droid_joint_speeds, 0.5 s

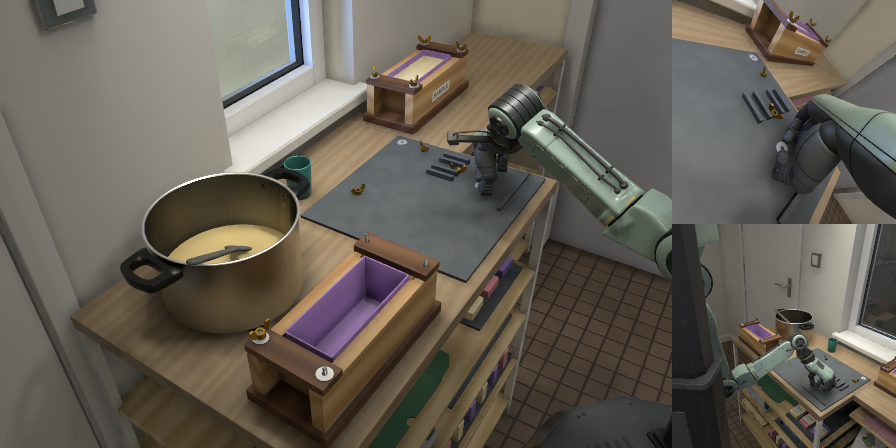R joints 59 3 113 -28 -89 44, 251 -450 6, 0 0 -100, -33 -94 1, 5, tips 22 38 129, 24 72 130, 8 52 80, -14 50 71. Torso joints 582. Base. Camera 757 498 703, -17 -78 -60, -97 24 -4

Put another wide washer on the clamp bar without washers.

[-0.14, -0.09, 0.26, 0.10, -0.07, -0.25, 0.98, 0.000, -0.003, 0.001, 0.000, 0.004, 0.002, 0.000, 0.000, 0.002, 0.000, 0.002, 0.002, 0.000, 0.000, 0.000, 0.000]
